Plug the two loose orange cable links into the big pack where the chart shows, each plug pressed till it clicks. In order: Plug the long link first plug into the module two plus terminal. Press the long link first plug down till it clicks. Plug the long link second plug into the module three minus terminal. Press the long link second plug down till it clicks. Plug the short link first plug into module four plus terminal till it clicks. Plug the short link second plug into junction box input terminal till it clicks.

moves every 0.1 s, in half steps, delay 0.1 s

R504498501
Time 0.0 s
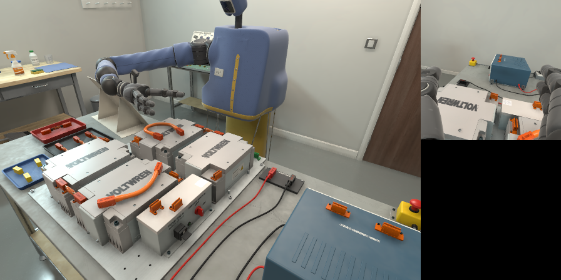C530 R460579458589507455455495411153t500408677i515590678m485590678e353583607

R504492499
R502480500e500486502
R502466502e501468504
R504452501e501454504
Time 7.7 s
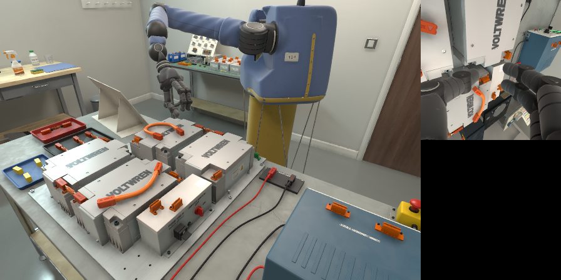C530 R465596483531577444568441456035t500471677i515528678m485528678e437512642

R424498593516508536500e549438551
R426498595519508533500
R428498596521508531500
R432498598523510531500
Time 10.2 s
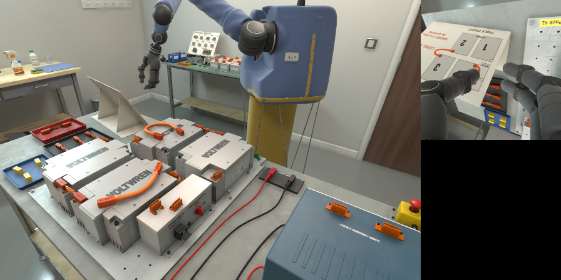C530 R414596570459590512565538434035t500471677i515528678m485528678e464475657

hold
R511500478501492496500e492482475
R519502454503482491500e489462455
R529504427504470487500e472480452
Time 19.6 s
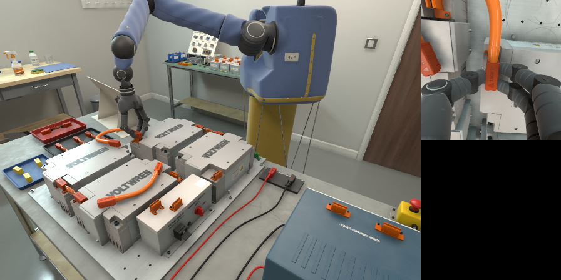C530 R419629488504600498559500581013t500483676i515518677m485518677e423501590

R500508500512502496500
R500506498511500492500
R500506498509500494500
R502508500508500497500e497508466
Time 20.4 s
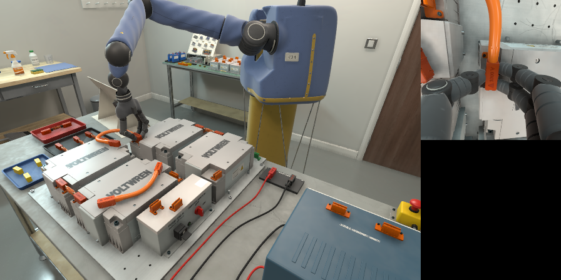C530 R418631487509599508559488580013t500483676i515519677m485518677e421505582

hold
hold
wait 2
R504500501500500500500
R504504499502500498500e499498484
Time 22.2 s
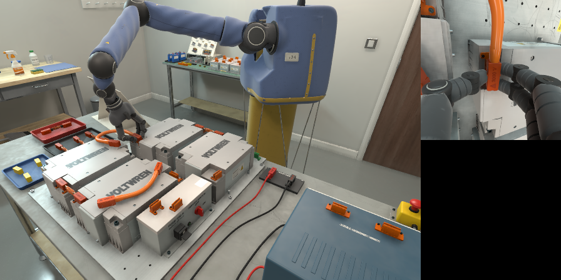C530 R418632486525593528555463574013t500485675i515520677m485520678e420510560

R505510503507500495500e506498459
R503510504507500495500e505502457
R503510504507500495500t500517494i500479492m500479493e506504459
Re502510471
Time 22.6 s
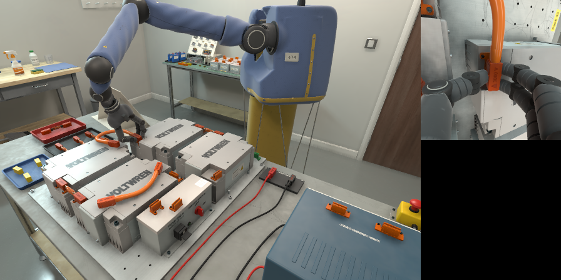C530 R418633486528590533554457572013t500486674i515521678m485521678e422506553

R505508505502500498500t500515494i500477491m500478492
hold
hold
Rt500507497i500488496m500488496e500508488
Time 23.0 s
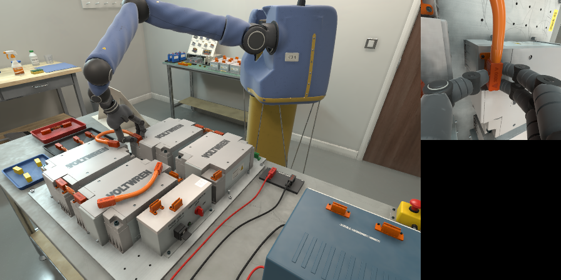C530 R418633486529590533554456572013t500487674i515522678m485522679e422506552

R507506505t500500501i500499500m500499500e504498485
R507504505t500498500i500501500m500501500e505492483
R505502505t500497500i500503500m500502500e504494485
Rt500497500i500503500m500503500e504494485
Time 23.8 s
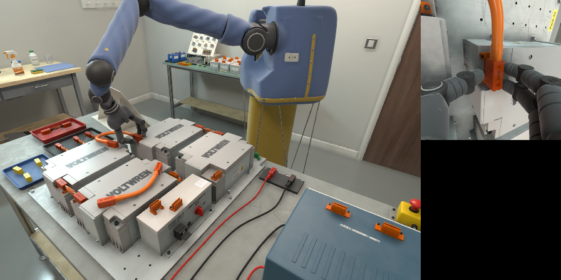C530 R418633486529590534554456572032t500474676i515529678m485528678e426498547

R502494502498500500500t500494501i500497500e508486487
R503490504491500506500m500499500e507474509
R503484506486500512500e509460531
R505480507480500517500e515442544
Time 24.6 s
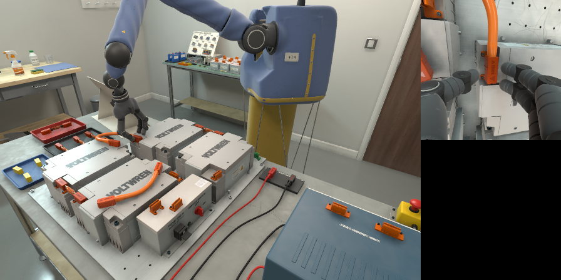C530 R418628487508599511559486579028t500472677i515522678m485524678e434474564

R503484508478500516500t500506500i500494500m500495500
R503490506485500510500t500506500i500494500m500495500
Rt500506500i500494500m500495500
Rt500506500i500494500m500495500
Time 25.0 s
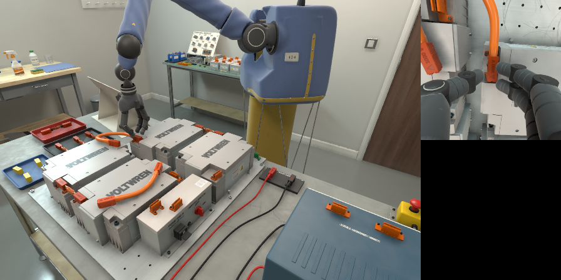C530 R418626488500600500560500580016t500479677i515516678m485519678e435470572

Rt500506500i500494500m500495500
R502496502t500506500i500494500m500495500
Rt500506500i500495500m500495500
Rt500506500m500495500
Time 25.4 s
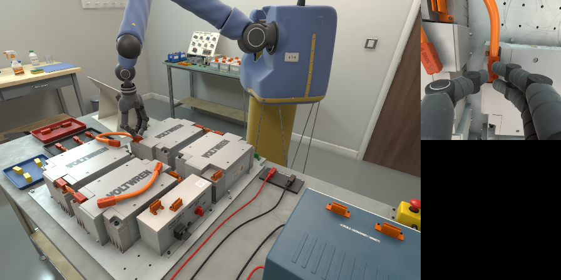C530 R418626487501600500560499580001t500487677i515509679m485512678e435470573

R501494504t500505500m500494500
Rt500506497i500495498m500495498
R503496504t500510495i500491496m500492496
Rt500513494i500489495m500491496
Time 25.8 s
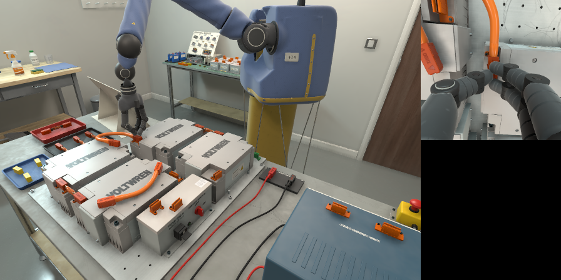C530 R418626488501600500560499580000t500493675i515505678m485506677e436469573

Rt500514493i500489494m500490495
Rt500507497i500494497m500495498
R502502502t500501500i500499500m500500501
R502506502t500499500i500501500m500501501
R500508502t500499500m500501500
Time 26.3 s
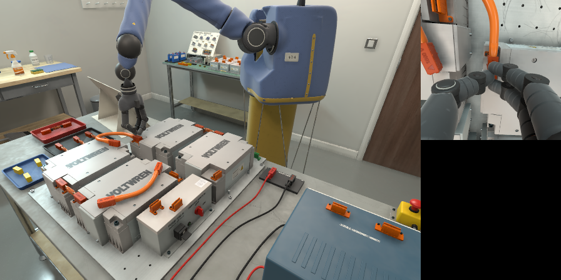C530 R418627488501600500560499580000t500494676i515506678m485506678e435470572

R500508502t500499500
R503508504500502500500t500501500i500499500m500499500
R503508504i500498500
R502508502
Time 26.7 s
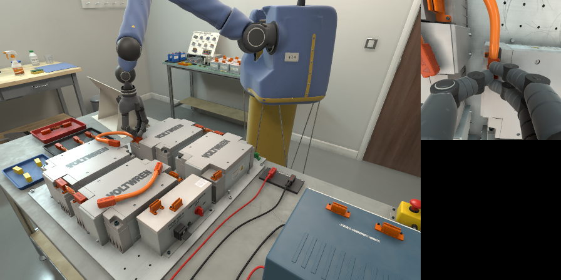C530 R418629488501600500560499580000t500493676i515505677m485506677e434472572

R502512502t500504498i500495499m500499499
R502516502
R502520502t500505498i500495499m500499499
R500522502t500506498m500498500
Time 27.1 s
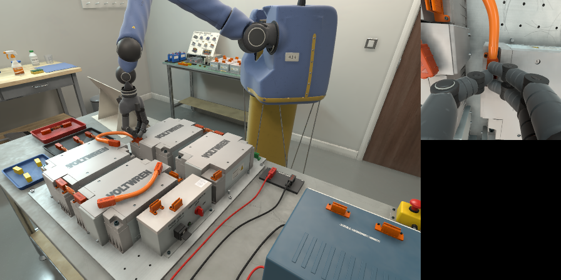C530 R418629488500600500561499580000t500492676i515504676m485505676e434472571

R500526502498500500500i500495499
Rt500507497i500494499m500497500
R500500500500500500500t500508496m500497499
Rt500509496i500494499m500496499
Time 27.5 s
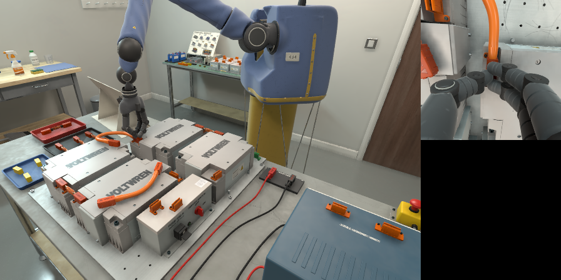C530 R418629488500600500561500580000t500492676i515503676m485505676e434472572

R502502502t500508497i500496498
Rt500509496i500496498
hold
Rm500495498
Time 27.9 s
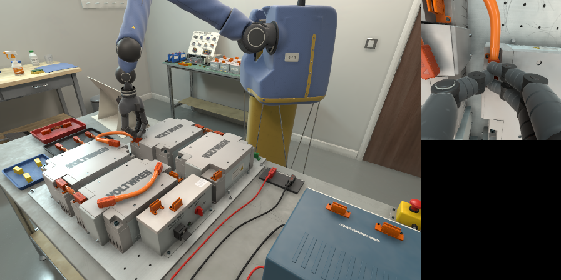C530 R418629488500600500561500580000t500493676i515503676m485505676e434472572

Rt500510496i500494498m500495498
Rt500507497i500496499m500497499
Rt500501499i500501500m500501500
Rt500499500i500503501m500503501
Rm500502501
Rt500501499i500502501
R505486503t500498500i500505501m500504501
R503468504t500488501i500515502m500513502
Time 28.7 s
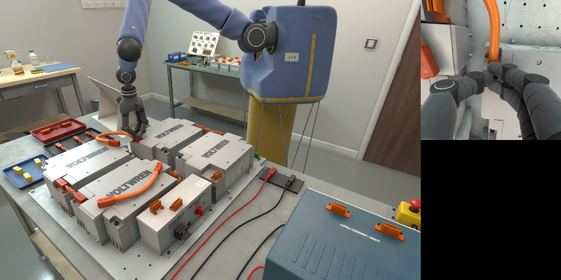C530 R418629488500600500561500580000t500492676i515505677m485506677e435471572

R493450495498496500500t500483501i500515501m500514501
R479442483494490499500t500481501i500520501m500519501
R460458468489482498500m500513500
R442484456485474496500i500508500
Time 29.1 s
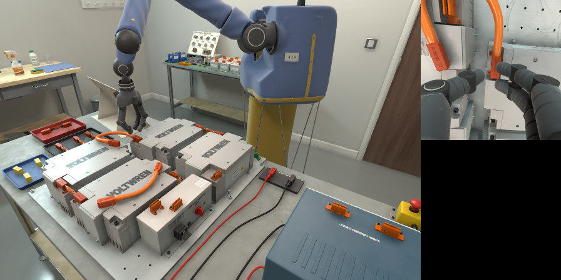C530 R415619485500600497556502583027t500474677i515523678m485523678e437467575

R436502451483472497500t500498500
R441506457484476499500
R456502466486480500500
R472498478490486502500
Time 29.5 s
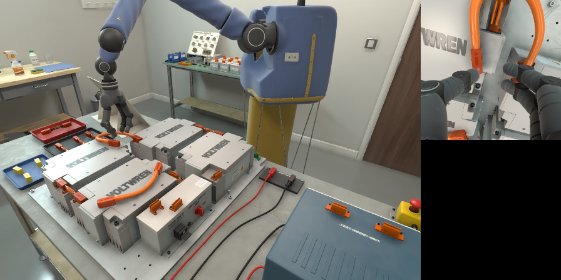C530 R401620474505599487540510591036t500470677i515528678m485528678e434472573

R489496492494494501500
R498496498496498501500
hold
hold
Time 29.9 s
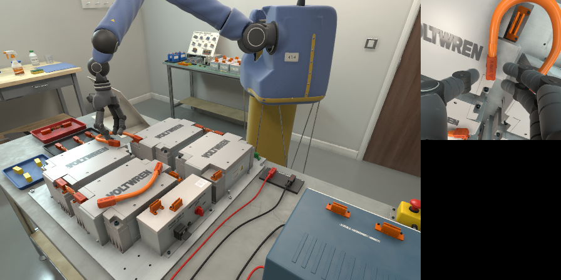C530 R399619472505598483535514593036t500470677i515528678m485528678e434473573

hold
hold
hold
R504498501
hold
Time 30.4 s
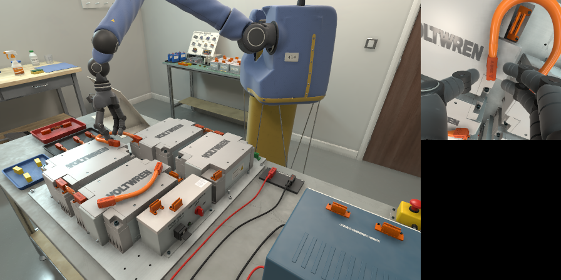C530 R399620472505598483535514593036t500470677i515528678m485528678e434473573

hold
hold
R502510502
R504522499498502502500
R504530497496502503500
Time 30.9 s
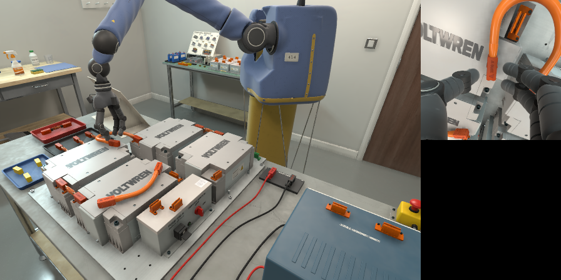C530 R399622471505598483535514593036t500470677i515528678m485528678e433475573

R503528495
R504524497
R504516499
R502506502
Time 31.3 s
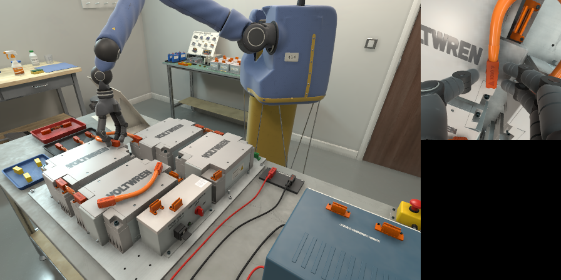C530 R399628470504598482536516592036t500470677i515528678m485528678e431478571

hold
hold
Rt500505500i500498501m500496500
Rt500506500i500497501m500495500
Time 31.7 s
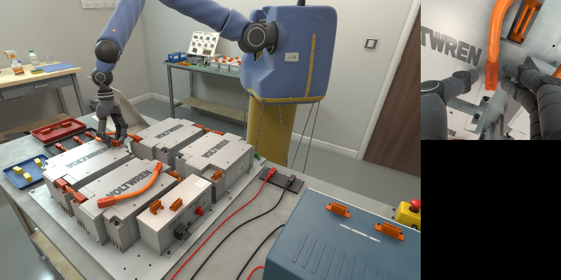C530 R399629470504598482536516592035t500470677i515527677m485528678e431479571

Rt500506500i500497501
Rt500506500i500496501m500495500
Rt500506500i500496501m500495500
Rt500506500i500496501m500495500
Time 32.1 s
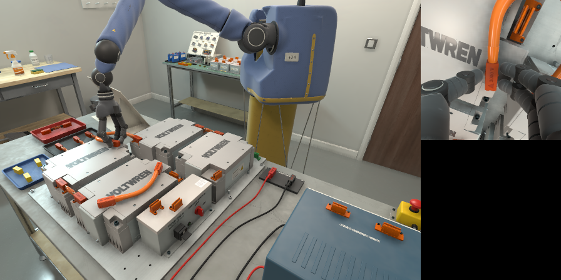C530 R399629470504598482536515592022t500478677i515522678m485522678e431479571

Rt500506500i500496501m500495500
Rt500502499i500501500m500499500
Rt500509496i500495498m500494498
Rt500518492i500488496m500487495
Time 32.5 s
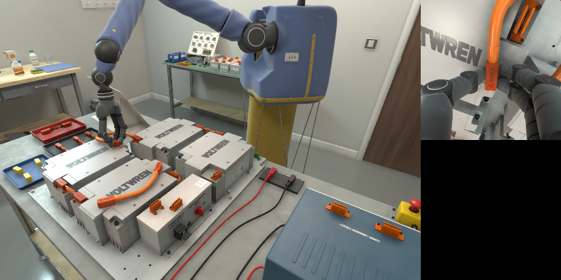C530 R399629470504598482536516592016t500481677i515520678m485520679e431479571

Rt500523489i500483494m500482493
hold
Ri500483494m500482493
hold
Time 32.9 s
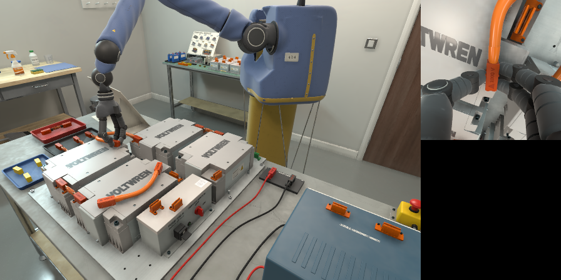C530 R399629470504598482536516592013t500483676i515519677m485519678e431479571

hold
R495482509502504500500
R486470516504510497500
R472476529508516497500
R460492539512522496500
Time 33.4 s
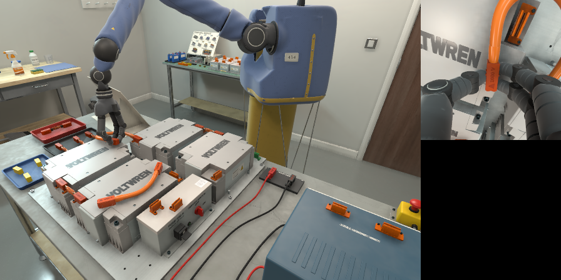C530 R397626472504599484540513591013t500484676i515519678m485519678e432477572

R452500544514526496500
R454500544514526498500
R464500538514522498500
R474498528510516498500i500481493
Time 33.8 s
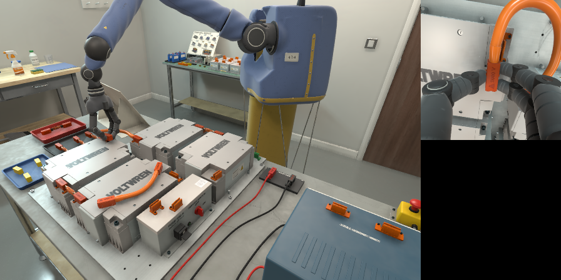C530 R387627481505600492557504582013t500484676i515520678m485518678e431478570

R487496518
hold
hold
R501494504
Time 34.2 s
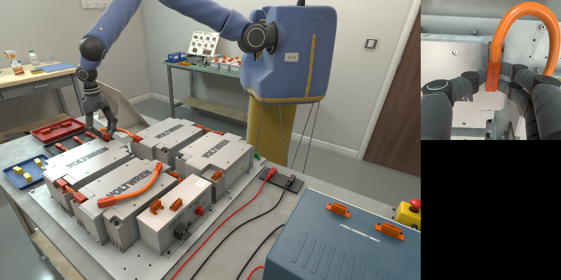C530 R384627484506600494561501579013t500484676i515520678m485518678e431479570

R499496504502498502500
R499498506505496503500
R500500510505494505500
R500500512505492505500t500520491i500480491
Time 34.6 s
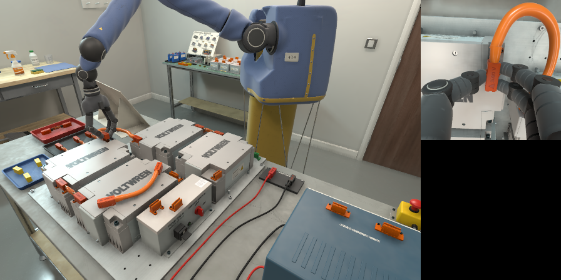C530 R384627484505600496561500580013t500484676i515520679m485518678e431478568

R500502512503490506500
R500504510501492506500
R500504512501494506500
R500504510497496509500
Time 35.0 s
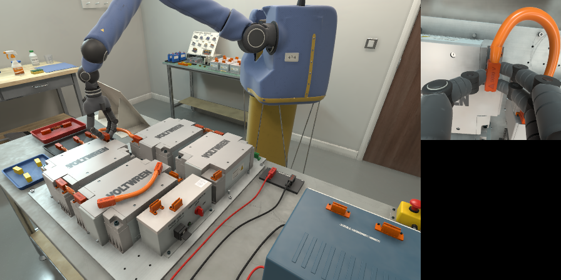C530 R384629485502600497557501582013t500483676i515520678m485517677e431478568

R504506510491498509500
R506506509488498512500m500486494
R505508507486498512500
R505510505487500510500
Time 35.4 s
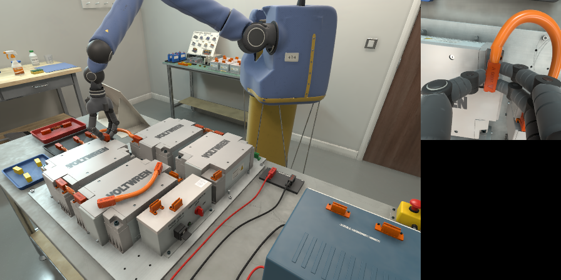C530 R384630486495599490556511582013t500483676i515519678m485516677e432476574

R505510505491500507500
R503514506495498505500
R500496502500500500500
Rt500523489i500483494m500485494
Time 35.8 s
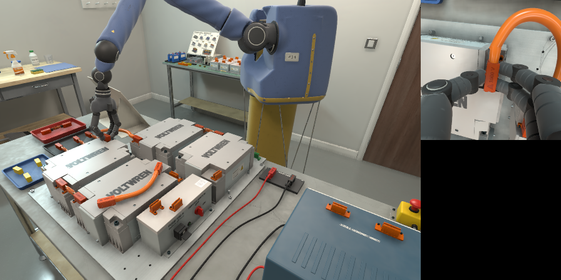C530 R384631487490598484555518581013t500482676i515519677m485516677e432476577

hold
hold
hold
hold
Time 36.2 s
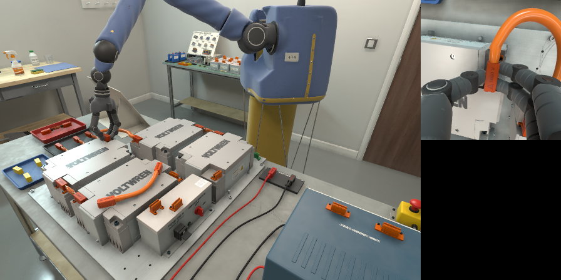C530 R384631486491599485556517581013t500483676i515519678m485517677e432476577

R503498504500498502500
R503500504498498502500
R501504504496498503500
R503506506491500507500
R503510506484500515500
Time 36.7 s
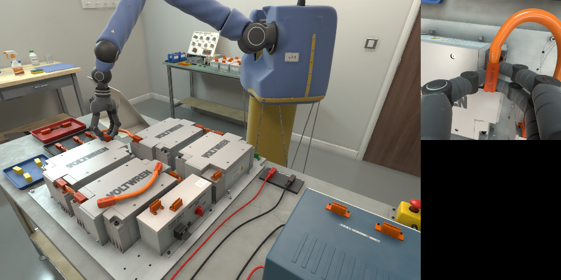C530 R384631487490598483555520581013t500483676i515519678m485517677e433475579

R505512507477500520500
R505514507471500523500
R503512508475498518500
R503510506482498513500
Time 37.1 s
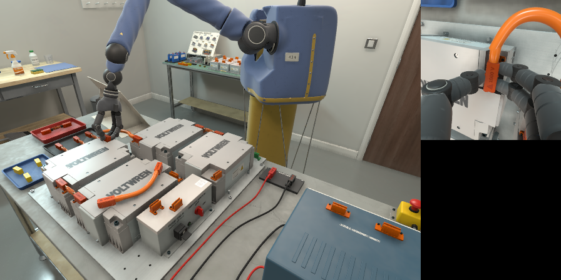C530 R384632487476591467551541576013t500482676i515519677m485516677e434475589

R503508504491500507500
R502506502497500505500
hold
hold
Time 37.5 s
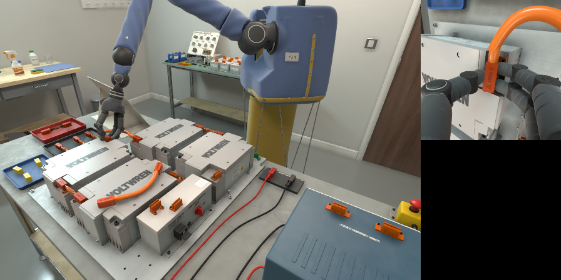C530 R385633487472588462549547573013t500481677i515518677m485516676e434475591

Rt500514495i500492498m500492498
R500504500t500501500i500499500m500499500
R500502500t500499500i500501500m500501500
Rt500498499i500503500m500503500
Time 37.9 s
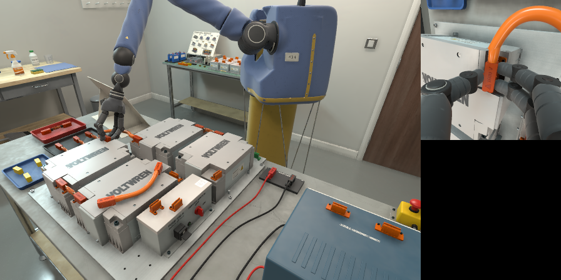C530 R385633487472588461549547573015t500480677i515518677m485516676e434475591

R498500500t500497499i500504500m500504500
Rt500493500i500506500m500507500
Rt500494499i500508501m500506501
R504496499t500496500i500510503
